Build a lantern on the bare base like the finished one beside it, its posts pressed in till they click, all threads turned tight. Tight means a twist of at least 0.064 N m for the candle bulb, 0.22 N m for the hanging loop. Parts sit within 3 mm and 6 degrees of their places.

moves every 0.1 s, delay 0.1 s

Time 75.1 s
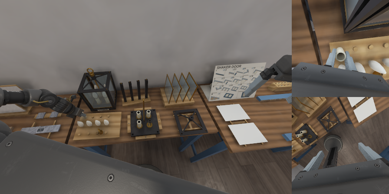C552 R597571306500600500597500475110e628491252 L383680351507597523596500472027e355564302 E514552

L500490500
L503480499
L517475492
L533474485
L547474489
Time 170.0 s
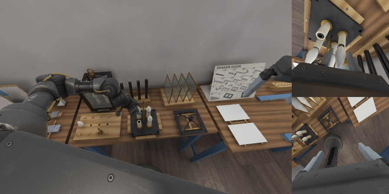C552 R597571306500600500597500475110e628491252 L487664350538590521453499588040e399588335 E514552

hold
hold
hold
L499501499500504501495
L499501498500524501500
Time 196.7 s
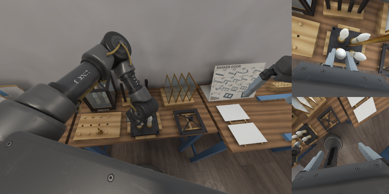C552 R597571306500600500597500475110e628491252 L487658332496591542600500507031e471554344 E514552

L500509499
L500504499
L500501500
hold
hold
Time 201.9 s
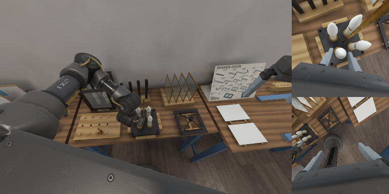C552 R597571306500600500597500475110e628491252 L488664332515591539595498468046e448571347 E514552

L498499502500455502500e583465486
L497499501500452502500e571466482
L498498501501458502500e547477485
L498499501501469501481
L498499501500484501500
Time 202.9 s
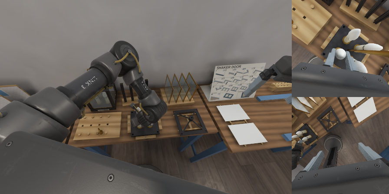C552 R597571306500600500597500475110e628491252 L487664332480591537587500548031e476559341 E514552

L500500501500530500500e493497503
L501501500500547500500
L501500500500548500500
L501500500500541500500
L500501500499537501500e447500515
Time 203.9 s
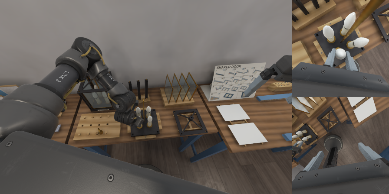C552 R597571306500600500597500475110e629491252 L488663332529590531575499433031e430560349 E514552

L500501500500538501500
L500501499500542501500e458504492
L500501499500550500500e457514488
L499501499500556500500e469518489
L499501499501560500500
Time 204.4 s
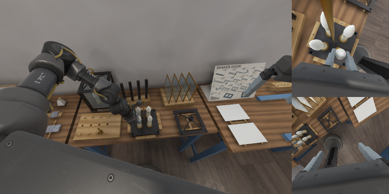C552 R597571306500600500597500475110e628491252 L489663332542591502506499400031e409564345 E514552

L499501500501557500500
L499501500501545500500
L499500501501531500515
L499500501501515500500
L499500501501505500500
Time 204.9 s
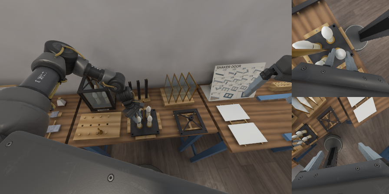C552 R597571306500600500597500475110e628491252 L488663331531590471432499426039e418560348 E514552

hold
hold
L500500500
hold
hold
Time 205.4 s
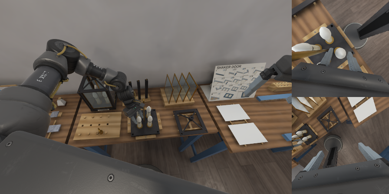C552 R597571306500600500597500475110e628491252 L488664331531591471431500427046e419560348 E514552

hold
L500500500500476500500
L501500500500451500500
L499500500500439500500
L499500501500440499500e481518491
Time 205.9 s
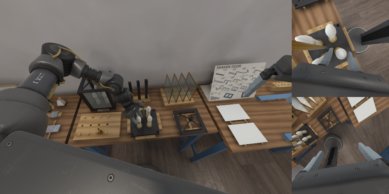C552 R597571306500600500597500475110e628491252 L488664331540591487469499405046e408566344 E514552

L500500501500443499500
L501500501500446500500
L501500502500453500500
L501500502500462500500
L500500501500466500500
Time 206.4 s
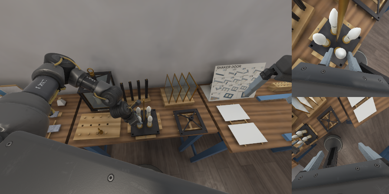C552 R597571306500600500597500475110e628491252 L488664332535591524559499419046e415572345 E514552

L499500500500467501500
L499500500500467501500
L500500501501467501500
L500500502501467501500
L499500502500464501500e571484492
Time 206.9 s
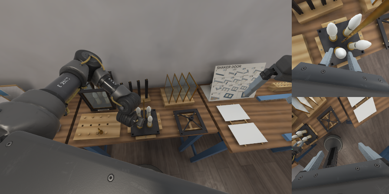C552 R597571306500600500597500475110e628491252 L488664332518591538592498461046e441570348 E514552

L498500501500457501500e581469487
L497499502500453502500e576464481
L498499501500457502500
L499499500500466501481
L498500500500480501500
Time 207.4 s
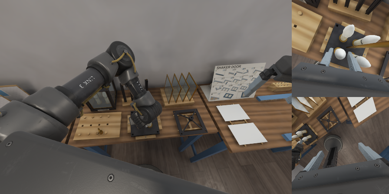C552 R597571306500600500597500475110e628491253 L487664332485591539593499537046e474560342 E514552

L497500501500492501500
L498500500
hold
hold
L500500500500503500495
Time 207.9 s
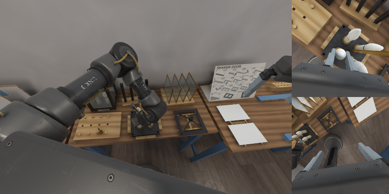C552 R597571306500600500597500475110e629491252 L487664332480591537587500548031e476560341 E514552

L500500500500522500500e496496503
L501500500500544500500
L501500500500549500500
L501500500500543500500
L500500499499538500500e450498514
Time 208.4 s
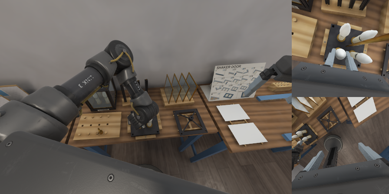C552 R597571306500600500597500475110e628491252 L488664332503590543600499494031e465559345 E514552

L500501499499536501500
L500501499500534501500
L500501499500533500500
L499501499500533500500
L499500499500535500500e440503495
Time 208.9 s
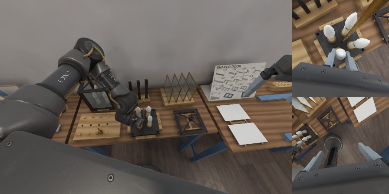C552 R597571306500600500597500475110e628491252 L488663332528590533577499436031e431561349 E514552

L499500499500537501500
L499500499500540501500e461500492
L500501499500547501500e458511489
L499501499500555501500e468513490
L499501499500559500500e489507496
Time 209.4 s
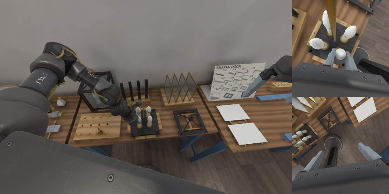C552 R597571306500600500597500475110e628491252 L488664332542591505512499401031e409565345 E514552

L498501500500559500500
L498500500500549500500
L498500501501535500515
L498500501501520500500
hold
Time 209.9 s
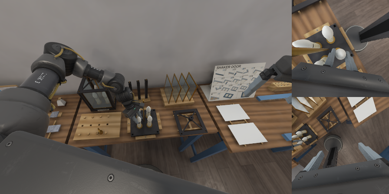C552 R597571306500600500597500475110e628491252 L488664331532590471433499425031e417562348 E514552

hold
L500500500500497500500
L501500500500478500500
L501501500500455500500
L500500501500443500500
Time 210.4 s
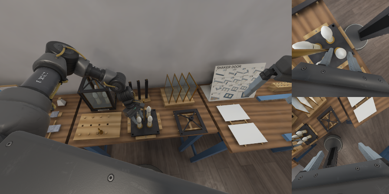C552 R597571306500600500597500475110e628491252 L488664331536591477448499415046e411565345 E514552

L499499501500440500500
L499499501500442500500e496515496
L500500502501445500500
L502500502501452500500e525514505
L502500501500460500500
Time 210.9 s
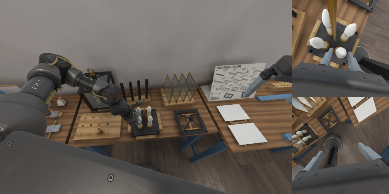C552 R597571306500600500597500475110e629491252 L488664332538591519546499411046e411573344 E514552

L500501501500466500500
L499500501500467501500
L499500501500467501500
L500500501501468501500e573491505
L500500501501467501500e574487501
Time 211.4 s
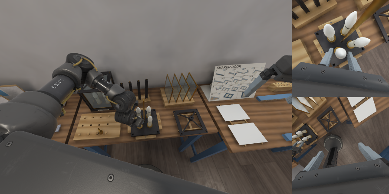C552 R597571306500600500597500475110e629491252 L488664332521591537589498454046e439572348 E514552

L499500501500465501500e576478495
L498500502500458502500e579471489
L497499502500453502500e572468484
L498498502501456502500
L499499501501465501481e528489490
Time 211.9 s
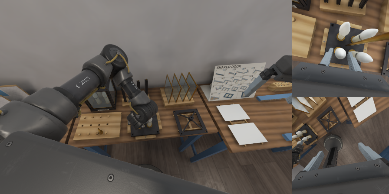C552 R597571306500600500597500475110e628491252 L487664332491591541597499524046e472561342 E514552

L498500500500478501500
hold
hold
hold
hold
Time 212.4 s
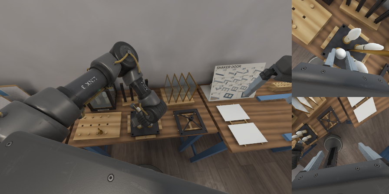C552 R597571306500600500597500475110e628491252 L487664332480591537588500548031e476559341 E514552

L500500500500500500495
hold
L500500501500509500500
L500500501500532500500e492496504
L501500501500548500500
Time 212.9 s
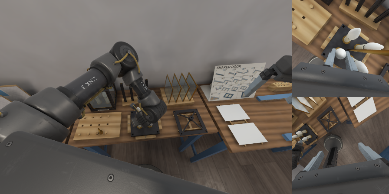C552 R597571306500600500597500475110e628491252 L487664332484591539592499538031e475559342 E514552

L501500501500546500500
L500500501500541500500
L500501500500538501500e447501514
L500501500500535501500
L500501500500533500500
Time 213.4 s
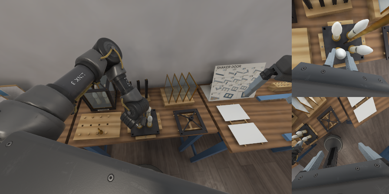C552 R597571306500600500597500475110e628491252 L488664332517591539593499462031e450559349 E514552

L500501500500532500500
L500501500500534501500
L500501500500536501500e448501496
L500501500500538500500
L500501500500542500500e460504491
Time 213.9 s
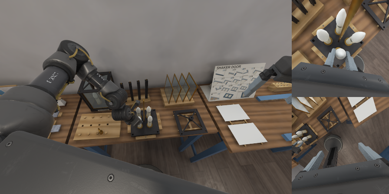C552 R597571306500600500597500475110e629491252 L489664332536590522554499416031e420561348 E514552

L500501499500551501500e459515488
L500501499501557501500e472517490
L499501499500559500500
L499501500500555499500
L499501500501544500500
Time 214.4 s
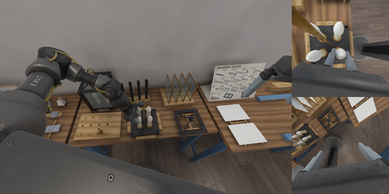C552 R597571306500600500597500475110e629491252 L489664331539590483462499408031e413564346 E514552

L499500500501529500515
L499500501501514500500
hold
hold
hold
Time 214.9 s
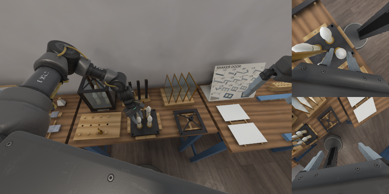C552 R597571306500600500597500475110e628491252 L488664331531590471431500427046e419561348 E514552

hold
L501500499500491500500
L501501500500469500500
L500501501500449500500e467517489
L499500501500441500500
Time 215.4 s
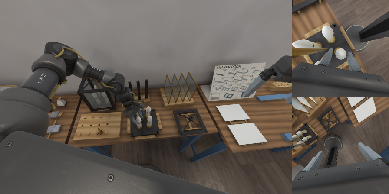C552 R597571306500600500597500475110e628491252 L488665331535591477447500415046e413563346 E514552

L499499501500441500500
L500499501500444500500e502515498
L501500502501448500500
L502500501501455500500
L501500501500462500500
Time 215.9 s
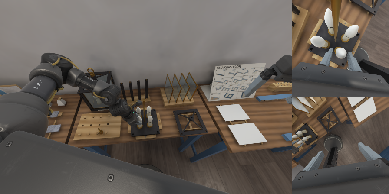C552 R597571306500600500597500475110e628491252 L488665332536591521551500414046e413573345 E514552

L499500501500466500500
L498500501500467500500
L499500501500468501500
L500500502500468501500
L500500502501467501500e570491497
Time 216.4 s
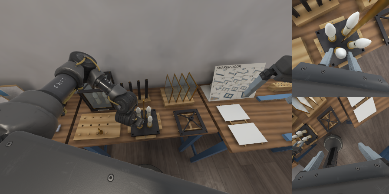C552 R597571306500600500597500475110e629491252 L488664332519591537591498458046e442571348 E514552

L499500501501462501500e578480492
L498500501500456502500e583465486
L498499502500450502500e568469483
L498499501500444502500e545481485
L497499500500444501500e527488489
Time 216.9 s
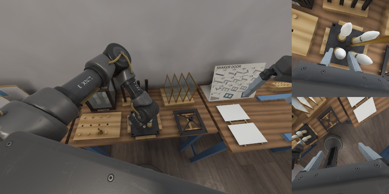C552 R597571306500600500597500475110e628491252 L487664332487591540594499533046e475560342 E514552

L498499500500454501500
L499500500500468500481
L499500500500484500500
hold
L500500499
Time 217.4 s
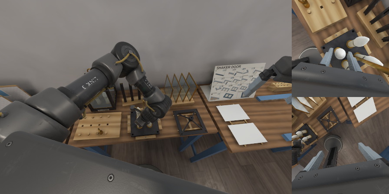C552 R597572306500600500597500475110e629491252 L487665332466591525559499581039e478559340 E514552

hold
hold
L501500500500507500500
L501500501500529500495e503496499
L501501501500550500500
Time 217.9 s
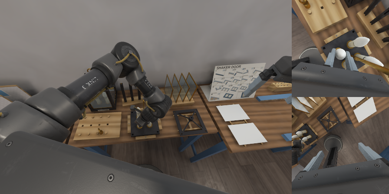C552 R597571306500600500597500475110e628491252 L487665332468590528566500576031e478559340 E514552

L501501501500559500500
L501501500499557500500e470504513
L501501500499549501500
L501501500500542501500
L500501499500538501500
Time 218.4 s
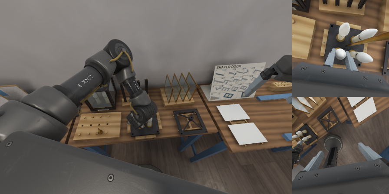C552 R597571306500600500597500475110e628491252 L488664332505591542600499490031e464559345 E514552

L500501499500536501500
L500501499499534501500
L499501499499533501500
L499501499500534500500e436504498
L499501499500536500500
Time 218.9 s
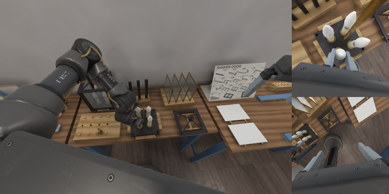C552 R597571306500600500597500475110e628491252 L488664332527591533578499438031e436561349 E514552

L499501499500538501500
L499501499500541501500e459504492
L499501499500549501500e457515488
L499501499501556500500e471515490
L498501499501560500500e496505498
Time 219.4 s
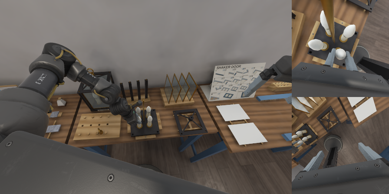C552 R597571306500600500597500475110e628491252 L488664332542591501506499400031e409565345 E514552

L498501500501556500500
L498501500501545500500
L498500501501532500515
L498500501501516500500
hold
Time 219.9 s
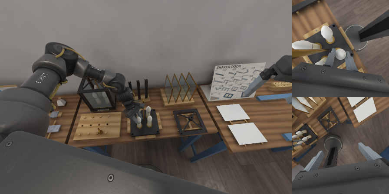C552 R597571306500600500597500475110e628491252 L488664331531590470432499426032e418562348 E514552

hold
hold
L501500500
hold
hold
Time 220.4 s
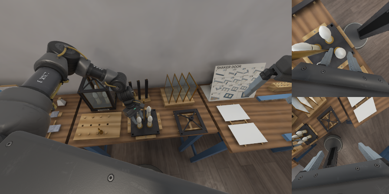C552 R597571306500600500597500475110e628491252 L488665331531591471431500427046e418562348 E514552

hold
L500501500500476500500
L500501500500452500500e465516489
L498500501500440500500
L499499501500440499500e480516491
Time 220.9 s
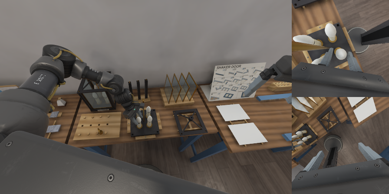C552 R597571306500600500597500475110e628491252 L488665331540591486469499405046e408567344 E514552

L500499501500443499500
L501500501500446500500e512518500
L501500502500453500500
L501500501501461500500
L500500501500466501500
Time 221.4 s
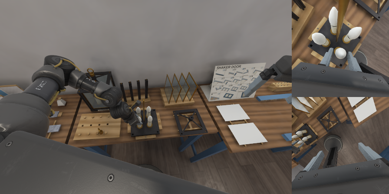C552 R597571306500600500597500475110e628491252 L488665332536591522554499416046e411574344 E514552

L499500500500468501500
L499500501500467501500
L500500501500467501500
L499500502501467501500e570492499
L499500501501465501500e574482495
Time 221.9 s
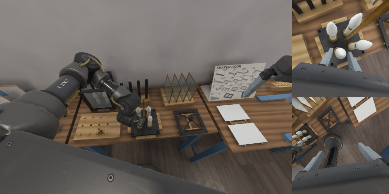C552 R597571306500600500597500475110e628491252 L488665332518591538592498461046e439573348 E514552

L498500501500457501500e582469488
L497500501500452502500e574467484
L497499502500446502500e556472483
L498499501500443502500e534482488
L498499500500450501500
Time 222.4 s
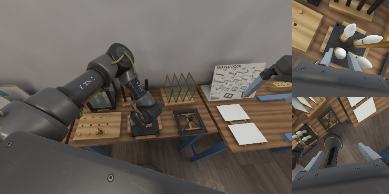C552 R597571306500600500597500475110e628491253 L487665332481591538588499547046e476559341 E514552

L499500499500464500481
L498500500500480500500
hold
hold
L500500500500503500500
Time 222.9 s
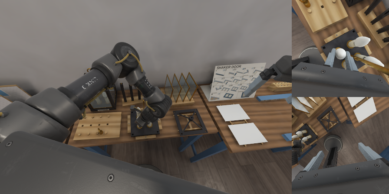C552 R597571306500600500597500475110e629491252 L487665332466591525559499581031e477560340 E514552

L500500501500522500495
L500500501500545500500
L501500502500557500500e496492503
L501500501500558501500
L501500501500551501500e464506514
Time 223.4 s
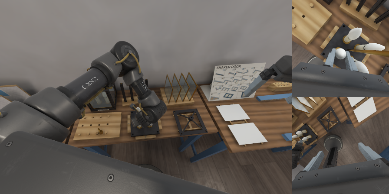C552 R597571306500600500597500475110e628491253 L487665332489591541596499529031e475558342 E514552

L500500501500543501500
L500500500500538501500
L500500500500535501500
L500500500500533501500
L500500500500533501500
